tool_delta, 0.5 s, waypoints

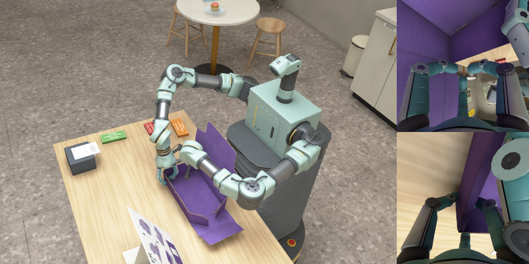R -78 1297 1143, 14 99 -5, 25 -8 -97, 21, tips 0 -17 150, 4 4 143, -24 25 148. L 20 1225 1199, 2 77 64, -93 24 -26, 21, tips 0 19 133, 16 -9 133, -16 -9 133. Base. Camera 2127, 3 67 74, 100 -4 0

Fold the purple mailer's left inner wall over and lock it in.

R500500501498501500483t500508497i492490492m505490497 L503513504490505515481t500491500i491506500m509506500 B500500500
